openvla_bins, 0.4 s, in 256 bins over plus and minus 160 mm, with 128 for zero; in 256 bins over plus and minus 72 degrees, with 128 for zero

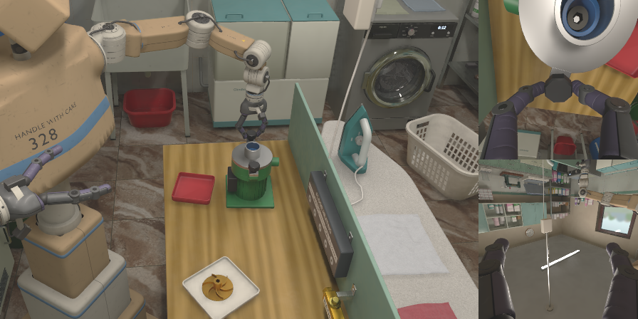R -295 18 917, 66 -39 64, -74 -48 47, 126, tips 0 -74 146, 0 74 147. L 42 -89 1743, -5 77 63, -94 18 -30, 29, tips 0 23 146, 0 -22 146. Base. Camera 1226, 5 -77 -63

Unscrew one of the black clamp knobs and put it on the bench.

127 128 128 128 128 128 255 128 128 128 128 128 128 128 128 128 128 124 125 80 128 138 129 128 114 130 128 128 128
